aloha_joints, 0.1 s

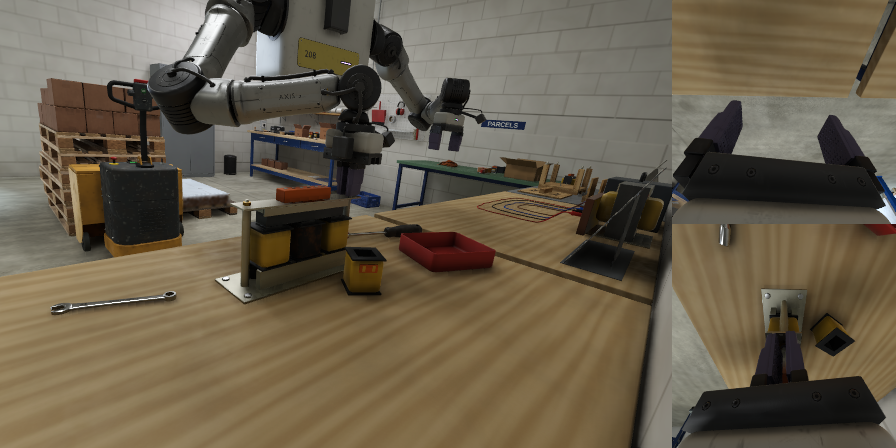R joints 36 34 -51 104 49 -101 119, 472 -188 146, 0 0 -100, 93 36 0, 9. L joints -25 58 13 144 60 -104 39, 249 373 228, 0 0 -100, 0 -100 0, 94. Torso joints 528. Base. Camera 962 -583 252, -77 58 -27, 58 81 10
[-0.442, 1.012, 0.219, 2.510, 1.048, -1.812, 0.687, 1.00, 0.634, 0.589, -0.882, 1.817, 0.856, -1.766, 2.082, 0.10, 0.528, 0.000, 0.000, 0.000]

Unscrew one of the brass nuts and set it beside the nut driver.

[-0.443, 1.012, 0.221, 2.509, 1.048, -1.812, 0.686, 1.00, 0.700, 0.630, -0.983, 1.817, 0.914, -1.705, 1.634, 0.00, 0.528, 0.000, 0.000, 0.000]
